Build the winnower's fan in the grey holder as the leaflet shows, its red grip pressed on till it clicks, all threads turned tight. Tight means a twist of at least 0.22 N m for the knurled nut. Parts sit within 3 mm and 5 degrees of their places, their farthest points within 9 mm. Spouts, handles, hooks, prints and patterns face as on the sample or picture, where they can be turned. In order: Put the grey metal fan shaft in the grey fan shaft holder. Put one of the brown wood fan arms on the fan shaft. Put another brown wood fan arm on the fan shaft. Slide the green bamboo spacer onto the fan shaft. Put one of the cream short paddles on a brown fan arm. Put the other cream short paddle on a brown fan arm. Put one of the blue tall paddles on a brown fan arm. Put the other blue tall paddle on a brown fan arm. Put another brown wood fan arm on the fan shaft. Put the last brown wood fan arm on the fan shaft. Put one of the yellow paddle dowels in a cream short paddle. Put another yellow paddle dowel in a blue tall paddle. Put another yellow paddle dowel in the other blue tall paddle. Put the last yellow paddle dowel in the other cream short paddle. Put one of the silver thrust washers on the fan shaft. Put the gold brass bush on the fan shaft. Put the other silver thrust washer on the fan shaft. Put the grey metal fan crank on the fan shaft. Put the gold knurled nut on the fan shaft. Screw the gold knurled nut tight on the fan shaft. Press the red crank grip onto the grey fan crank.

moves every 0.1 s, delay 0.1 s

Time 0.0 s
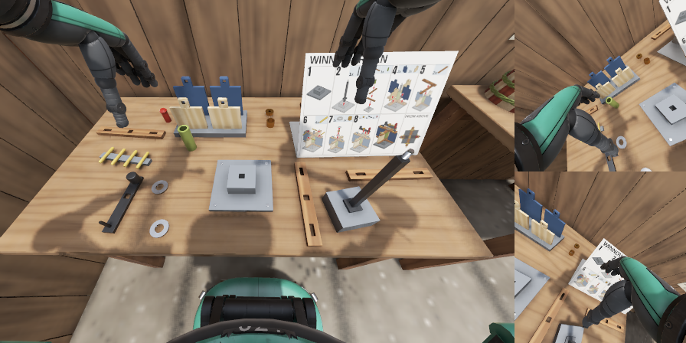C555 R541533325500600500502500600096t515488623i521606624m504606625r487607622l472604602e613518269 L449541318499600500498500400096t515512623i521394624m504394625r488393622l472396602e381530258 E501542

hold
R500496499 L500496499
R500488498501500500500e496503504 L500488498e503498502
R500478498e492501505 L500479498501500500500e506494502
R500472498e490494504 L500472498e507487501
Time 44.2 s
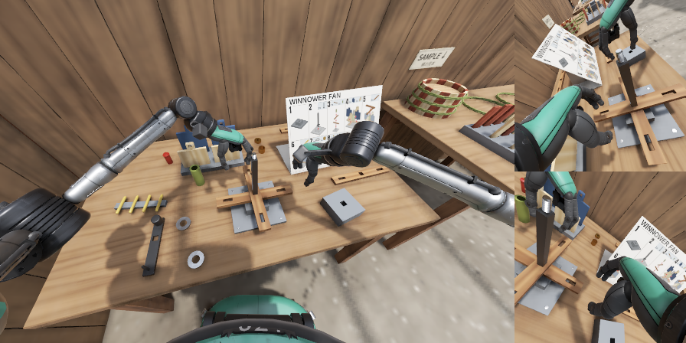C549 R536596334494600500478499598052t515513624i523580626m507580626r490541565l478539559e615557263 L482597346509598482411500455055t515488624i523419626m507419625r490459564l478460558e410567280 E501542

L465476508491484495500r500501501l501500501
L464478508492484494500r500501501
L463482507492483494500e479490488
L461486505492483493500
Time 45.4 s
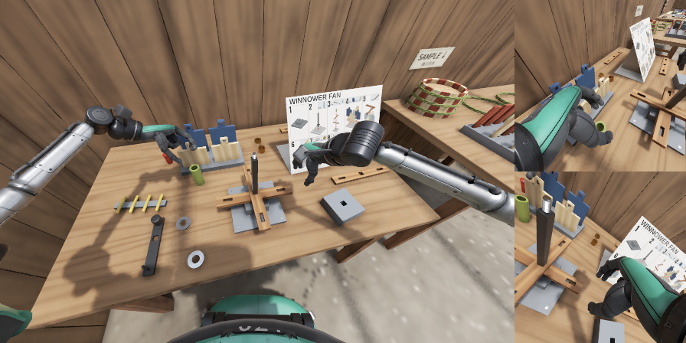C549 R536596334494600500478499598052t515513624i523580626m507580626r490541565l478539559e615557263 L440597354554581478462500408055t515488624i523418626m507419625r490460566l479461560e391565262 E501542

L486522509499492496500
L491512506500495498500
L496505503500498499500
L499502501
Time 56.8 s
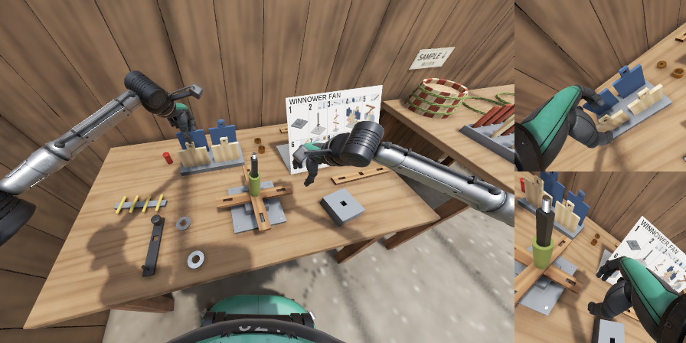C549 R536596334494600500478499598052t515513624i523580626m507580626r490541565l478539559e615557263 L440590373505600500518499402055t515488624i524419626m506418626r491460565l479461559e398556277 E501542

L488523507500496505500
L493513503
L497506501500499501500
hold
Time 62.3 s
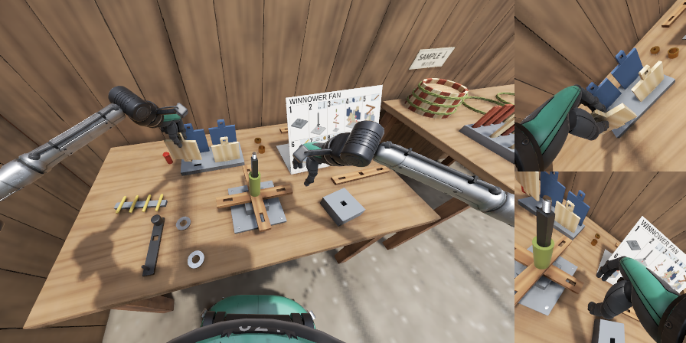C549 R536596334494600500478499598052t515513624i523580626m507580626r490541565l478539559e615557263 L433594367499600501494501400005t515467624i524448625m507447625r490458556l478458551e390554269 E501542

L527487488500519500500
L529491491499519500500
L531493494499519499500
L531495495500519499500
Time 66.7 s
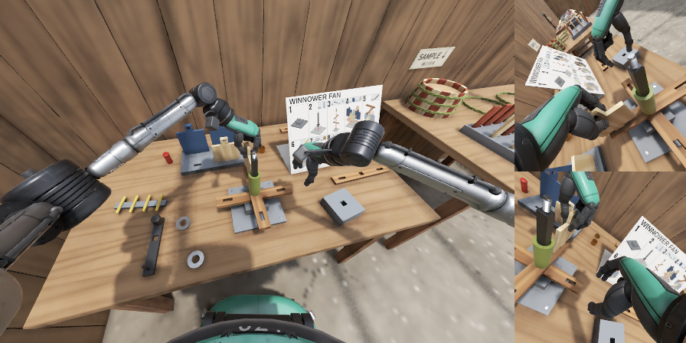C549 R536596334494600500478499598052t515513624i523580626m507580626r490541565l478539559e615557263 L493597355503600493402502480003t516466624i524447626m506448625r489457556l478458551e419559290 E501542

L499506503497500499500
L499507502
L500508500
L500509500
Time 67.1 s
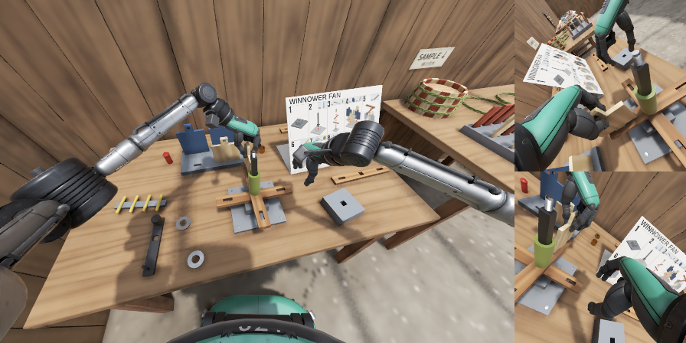C549 R536596334494600500478499598052t515513624i523580626m507580626r490541565l478539559e615557263 L493598356505599489402503480003t516466624i524447626m506448625r489457556l478458551e422560291 E501542

L499509499
L499508499
hold
hold
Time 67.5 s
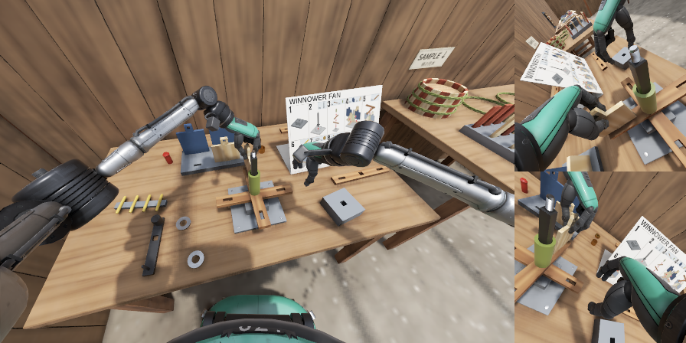C549 R536596334494600500478499598052t515513624i523580626m507580626r490541565l478539559e615557263 L493600356505599489402503480003t516466624i524447626m506448625r489457556l478458551e422560291 E501542

hold
hold
L498505500
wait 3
L499502499
L499499498501500501500
L500497496504500502500
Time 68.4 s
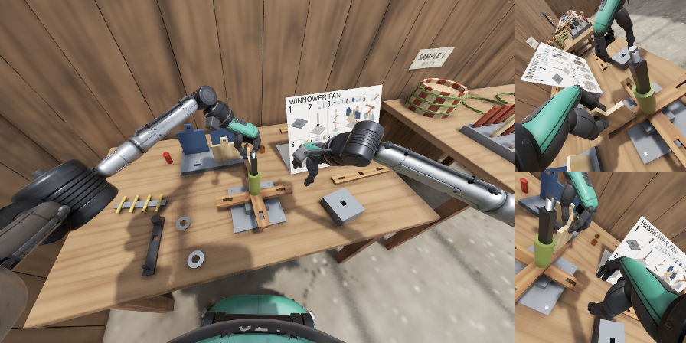C549 R536596334494600500478499598052t515513624i523580626m507580626r490541565l478539559e615557263 L493599356505599489402502480003t516466624i524447626m506448625r489457556l478458551e422560291 E501542

L501495493506500502500
L502494493506500501500
L501495495505500501500
L501497497t505456475
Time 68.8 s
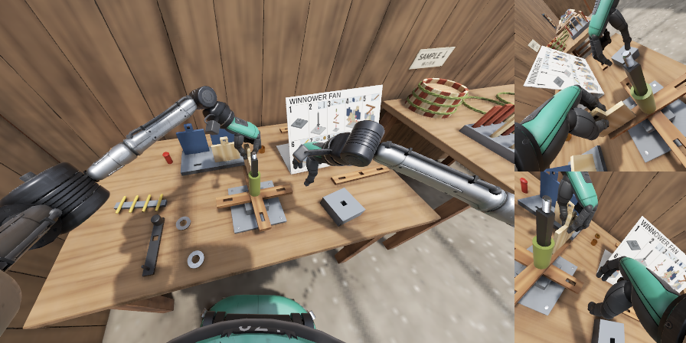C549 R536595334494600500478499598052t515513624i523580626m507580626r490541565l478539559e615557263 L494597353503600497402502481003t516466624i524447626m506448625r489457556l478458551e418560289 E501542

hold
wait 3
Lt502476491i496513495m499511494
Lt500499500i500501500m500501500
Lt500501500i501499500m500499500
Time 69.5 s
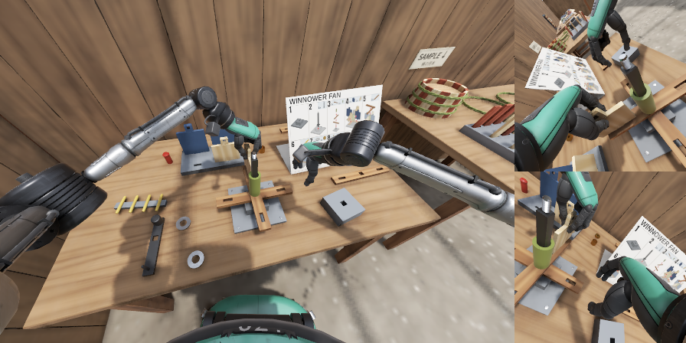C549 R536596334494600500478499598052t515513624i523580626m507580626r490541565l478539559e615557263 L494597353502600498402502481005t516467624i523447626m507448625r489457556l478458551e417561288 E501542

L500499500t500501500i501498500m500498500
L500495499t500501499i500498499m500498499
L500489499501500500500t500501499i500497499m500498499
L500479500t500506500i500490500m500490500r500502503l501502502e497489503
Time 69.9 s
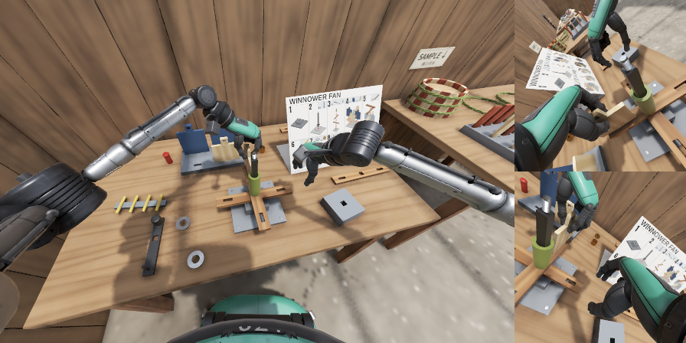C549 R536596334494600500478499598052t515513624i523580626m507580626r490541565l478539559e615557263 L494596353502600498402502481010t516470624i524445626m507445625r489457556l478458551e417560288 E501542

L500472500t499510500i500486500m500486500r501503504l501502503
L500471500500499500500t499506500r500502506l501502505
L499475501500497500500t499501500m500494500r500500504l500501504
L498478505500492500500r500500503
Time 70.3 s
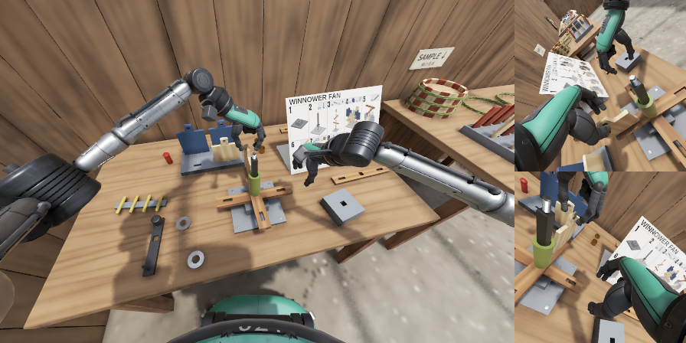C549 R536596334494600500478499598052t515513624i523580626m507580626r490541565l478539559e615557263 L494586353502600499402502480031t515477624i524431626m507432625r490460561l479461556e416556290 E501542

L496479509500488500500r500500502l500500502
L493481513500484500500r500500502
L490483516500482500500r500500502l501500502
L488486518500481500500r500500502
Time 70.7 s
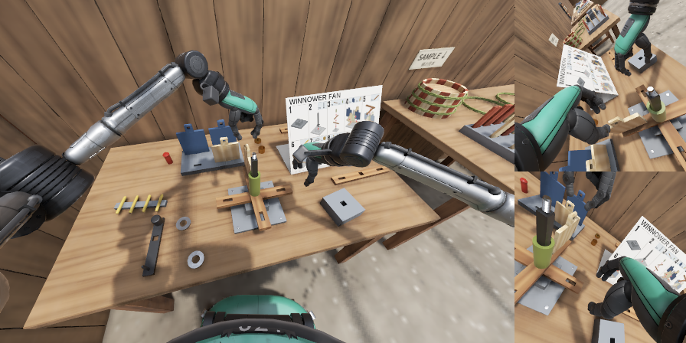C549 R536596334494600500478499598052t515513624i523580626m507580626r490541565l478539559e615557263 L492578357502600500407502462030t515476624i524430626m507431625r490460564l478461558e415553291 E501542

L487490518500481501500
L486493518500481501500
L485496517500481501500
L485498517500480500500
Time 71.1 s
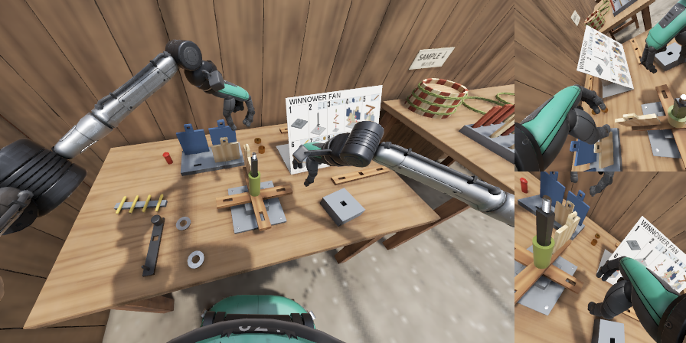C549 R536596334494600500478499598052t515513624i523580626m507580626r490541565l478539559e615557263 L486574365502600500421501439030t515476624i524430626m507431625r490460566l479461559e414550291 E501542

L485500516501480500500
L486502516501481500500
L486504515500481501500
L486507514500481501500e498497500
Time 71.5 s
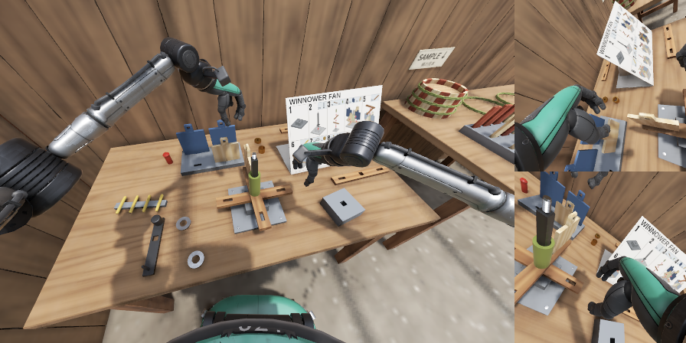C549 R536596334494600500478499598052t515513624i523580626m507580626r490541565l478539559e615557263 L480574372502600500441502420030t515476624i524430626m507431625r490460566l479461559e413549291 E501542

L487509513500481501500
L487512513500481500500
L487513512500481500500
L488516511500481501500
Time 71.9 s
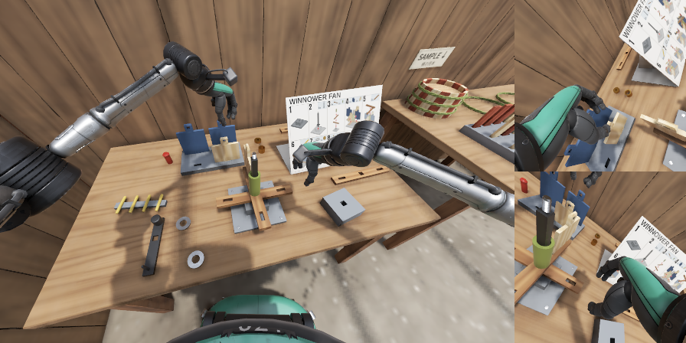C549 R536596334494600500478499598052t515513624i523580626m507580626r490541565l478539559e615557263 L474578377501600500464501407030t515476624i524430626m507431625r490460566l479461559e413548291 E501542

L490517510500481501500
L491519508500481500500
L491521508500481500500
L492523507500481501500
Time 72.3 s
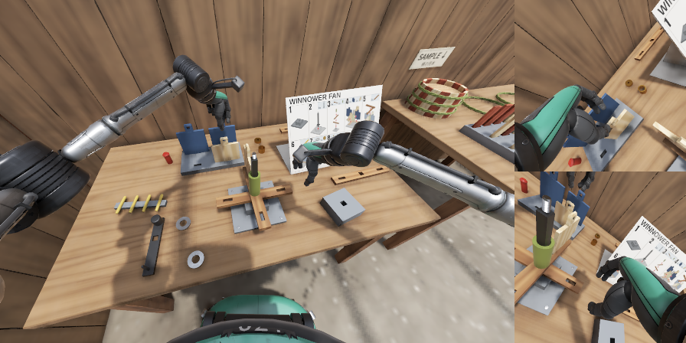C549 R536596334494600500478499598052t515513624i523580626m507580626r490541565l478539559e615557263 L470585381501600500491500400030t515476624i524430626m507431625r490460566l479461559e415551291 E501542

L494524505500481501500
L495523504500484501500
L497520503500487500500
L497514503500491500500
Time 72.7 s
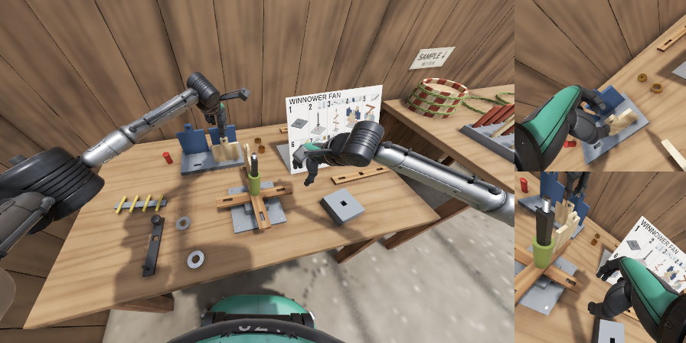C549 R536596334494600500478499598052t515513624i523580626m507580626r490541565l478539559e615557263 L467595383500600500515500401030t515476624i524430626m507431625r490460566l479461559e418554292 E501542

L498508502501494500500
L499503501
L499501500500499501500
hold
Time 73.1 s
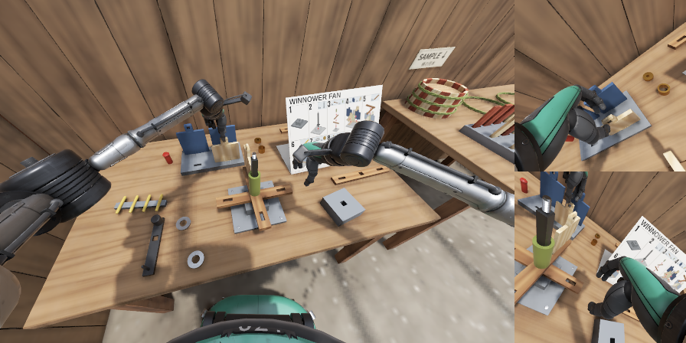C549 R536596334494600500478499598052t515513624i523580626m507580626r490541565l478539559e615557263 L467598384501600501523501403030t515476624i524430626m507431625r490460566l479461559e420556292 E501542

L500500500
hold
hold
L500503500
L501508500
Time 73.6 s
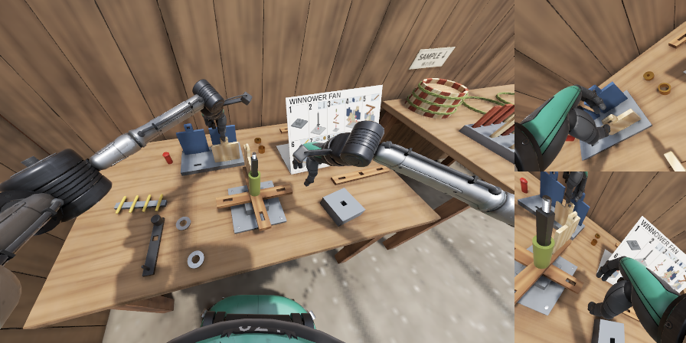C549 R536596334494600500478499598052t515513624i523580626m507580626r490541565l478539559e615557263 L467599384500600500523500403030t515476624i524430626m507431625r490460566l479461559e421556292 E501542

L501516499e501503499
L501522499499500500500e502504499
L500524499
L501523499
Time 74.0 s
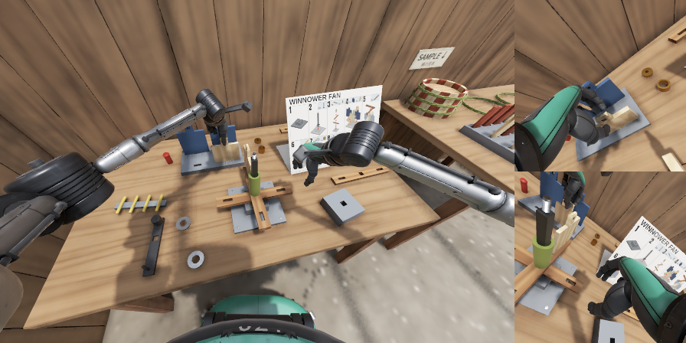C549 R536596334494600500478499598052t515513624i523580626m507580626r490541565l478539559e615557263 L467606384500600500523500403030t515476624i524430626m507431625r490460566l479461559e421557292 E501542

L501517500
L500512500
hold
L500501500
